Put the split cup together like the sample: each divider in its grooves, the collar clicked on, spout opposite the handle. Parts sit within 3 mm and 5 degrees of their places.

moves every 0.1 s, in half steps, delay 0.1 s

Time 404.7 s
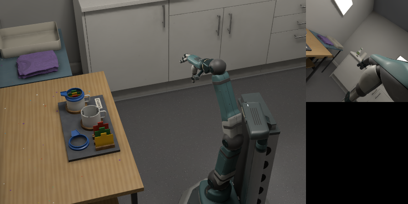C538 R536816715472588539457452577096t515488623i521606624m504606625e585865643

hold
B500500502
B500500507
B500500514
B500500523
B500500530
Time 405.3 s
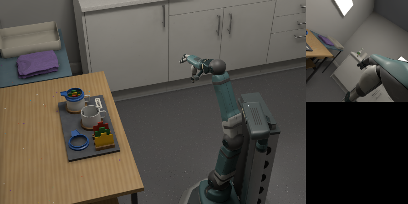C538 R534816713471588538455452576096t515488623i521606624m504606625e586865642

B500500537
B500500543
B500500550
R499500498 B500500557
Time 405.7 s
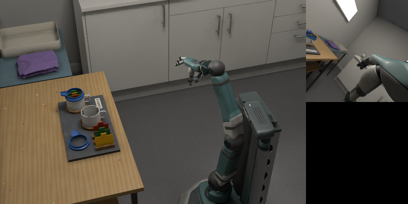C538 R529816707467588535447452570096t515488623i521606624m504606625e588865642

B500500562
B500500568
B500500572
B500500577
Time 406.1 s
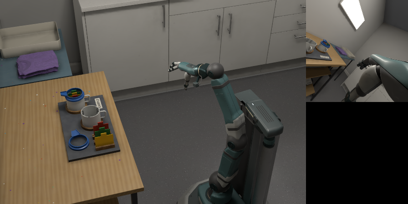C538 R522816696462588529437452561096t515488623i521606624m504606625e591865642

B500500580
B500500583
B500500586
B500500588
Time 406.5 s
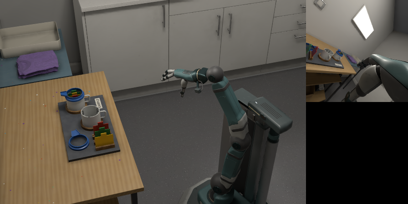C538 R516816680456588520425452546096t515488623i521606624m504606625e595865642

B500500590
B500500590
B500500590
B500500589
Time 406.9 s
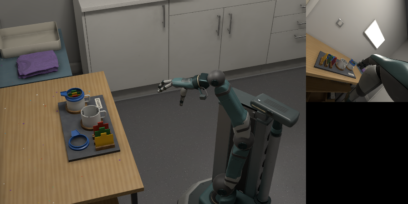C538 R513816658453588507415452522096t515488623i521606624m504606625e600865644

B500500588
B500500587
B500500584
B500500581
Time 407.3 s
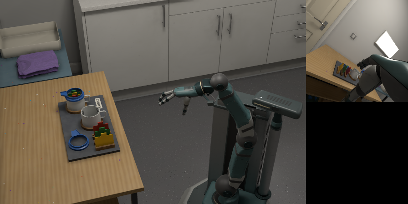C538 R515816641452588496412452503096t515488623i521606624m504606625e603865646

B500500577
B500500572
B500500567
B500500563
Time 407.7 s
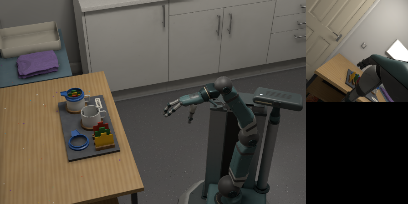C538 R521816624454588486414452484096t515488623i521606624m504606625e605865649

B500500558
B500500551
B500500544
B500500537
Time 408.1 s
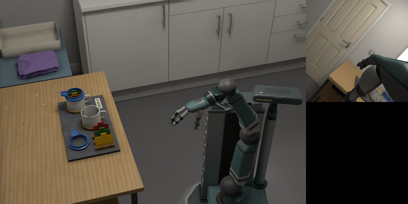C538 R529816612458588478418452469096t515488623i521606624m504606625e607865651

B500500530
B500500523
B500500516
R498500501 B500500508
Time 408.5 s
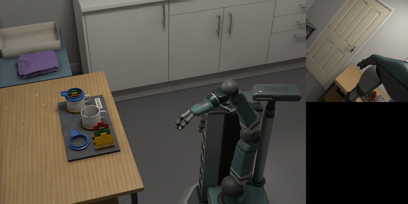C538 R532816608459588475421452462096t515488623i521606624m504606625e608865652

B503500500
B510500490
B520500479
B530499468
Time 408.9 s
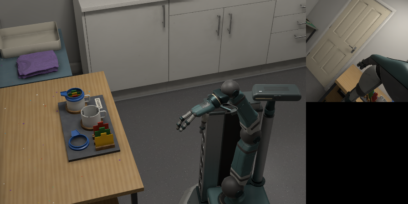C538 R532816605459588475420452463096t515488623i521606624m504606625e608865649

B540498459
B549498451
B556497445
R498500501 B562497438
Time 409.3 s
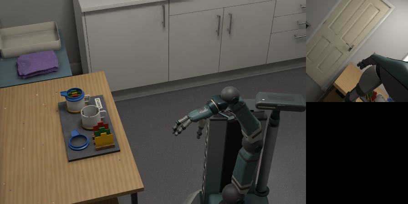C538 R528816597457588479417452471096t515488623i521606624m504606625e607865634

B567496433
B571496431
B573495427
B573495427
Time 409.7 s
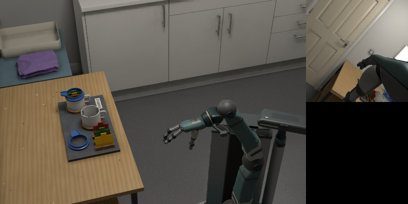C538 R518816584454588488413452487096t515488623i521606624m504606625e603865605

B572495428
B569495433
B565496436
B559496442
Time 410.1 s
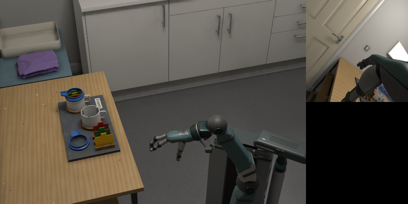C538 R504816571452588497412452505096t515488623i521606624m504606625e591865574

B553497449
B545498456
B536498466
B525499474
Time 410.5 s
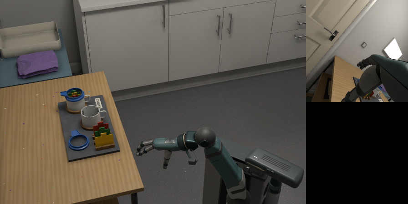C538 R491816563452588505414452518096t515488623i521606624m504606625e578865553

B516499485
R502500499
hold
hold
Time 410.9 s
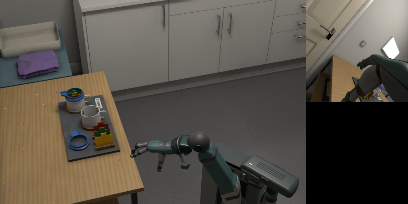C538 R487816560453588507415452522096t515488623i521606624m504606625e574865546

hold
hold
B500500500
R500496500
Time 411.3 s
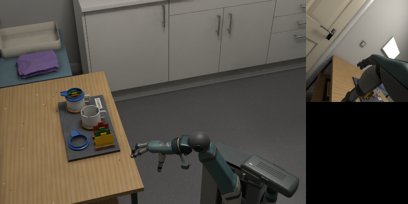C538 R487816561453588507415452522096t515488623i521606624m504606625e574865547

R500490500e500490500
R500482500e502480499
R500474500e504472498
R500468500e502468499
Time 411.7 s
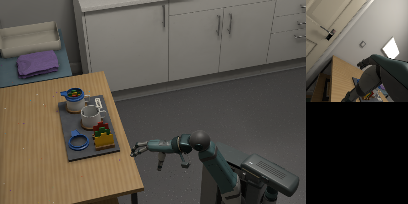C538 R487813560453588507415452522096t515488623i521606624m504606625e573862547

R500462500e502462499
R500456500e498456501
R498450501e492454501
R498444501e484452502
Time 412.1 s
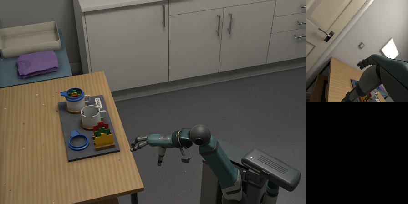C538 R487806560453588507415452522096t515488623i521606624m504606625e573856547

R500448500e488452503
R500456500e500456500
R500456500e500456500
R500454500e500456500
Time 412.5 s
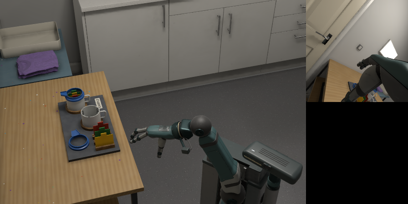C538 R487796561453588507415452522096t515488623i521606624m504606625e571846547

R500454500e500456500
R500456500e500456500
R500458500e502456499
R500456500e500456500
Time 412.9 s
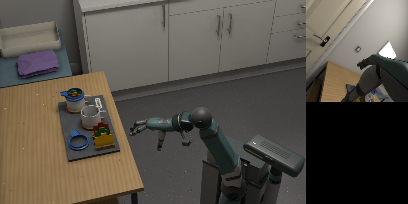C538 R487787561453588507415452522096t515488623i521606624m504606625e571837547

R500458500e502456499
R498458501e504456498
R500456500e502456499
R500456500e500456500
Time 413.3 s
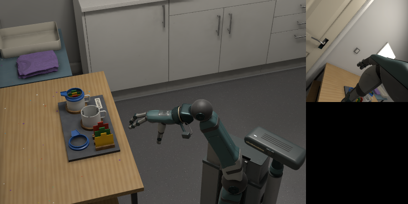C538 R487777561453588507415452522096t515488623i521606624m504606625e571826547

R500456500e500456500
R500454500e498456501
R500454500e500456500
R500456500e502456499
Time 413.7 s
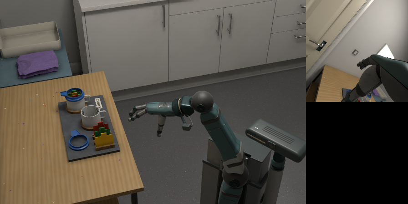C538 R487769561453588507415452522096t515488623i521606624m504606625e571819547

R500458500e504456500
R500456500e500456500
R500456500e498456501
R500456500e500458500
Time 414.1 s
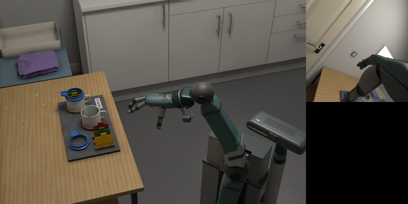C538 R487758561453588507415452522096t515488623i521606624m504606625e571808547

R500458500e504458498
R500456500e500456500
R500458500e502456499
R498456501e500456500
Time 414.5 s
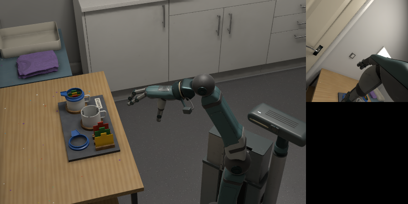C538 R487751561453588507415452522096t515488623i521606624m504606625e571801547

R500454500e500456500
R500454500e500456500
R500456500e502456499
R500454500e500456500
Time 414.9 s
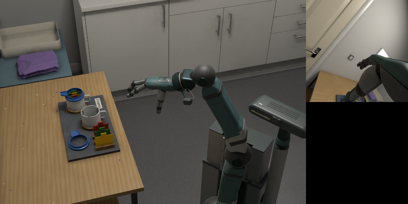C538 R487742561453588507415452522096t515488623i521606624m504606625e571792547

R500456500e502456499
R500458500e502456499
R500458500e502458499
R500456500e500456500
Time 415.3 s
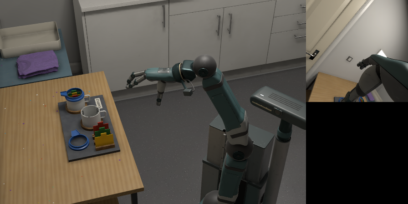C538 R487733561453588507415452522096t515488623i521606624m504606625e571783547

R500456500e500456500
R500458500e500456500
R500458500e502458499
R500462500e510458498
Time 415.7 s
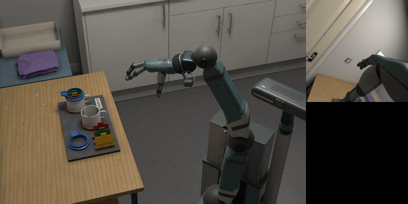C538 R487724561453588507415452522096t515488623i521606624m504606625e571774547

R500468500e520460496
R500476500e514470498
R500484500e504480500
R497490499e498492501
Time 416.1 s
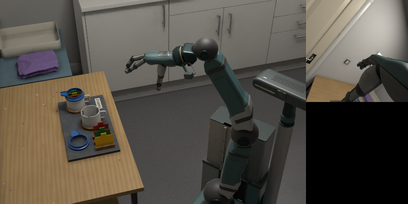C538 R487717561453588507415452522096t515488623i521606624m504606625e574766546

R500494500
R500498500
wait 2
R500498500
R500490500e498490501
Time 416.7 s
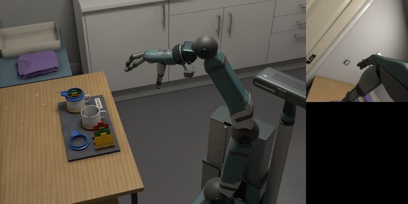C538 R487716560453588507415452522096t515488623i521606624m504606625e574765546

R500478500e500478500
R498464501e502464499
R500454500e498456501
R500446500e486452504
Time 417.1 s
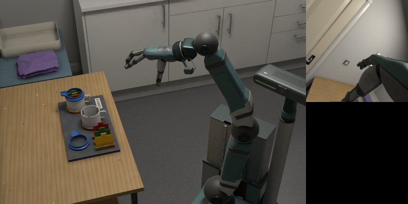C538 R487712560453588507415452522096t515488623i521606624m504606625e573761547

R500446500e484454502
R498452501e492456501
R500456500e500456500
R500456500e500456500
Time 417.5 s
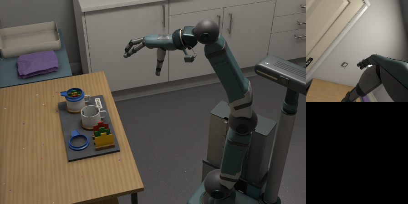C538 R487700561453588507415452522096t515488623i521606624m504606625e571749547

R500456500e498456501
R500458500e502456499
R500458500e502456499
R500456500e500456500
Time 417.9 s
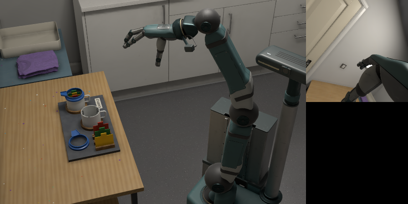C538 R487693561453588507415452522096t515488623i521606624m504606625e571743547

R500456500e498456501
R500458500e500458500
R500458500e502458499
R500456500e500456500
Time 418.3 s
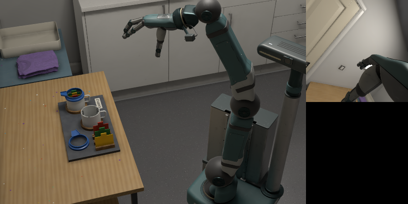C538 R487684561453588507415452522096t515488623i521606624m504606625e571734547

R498456501e502456499
R500458500e504456498
R500462500e510458498
R500472500e518464497
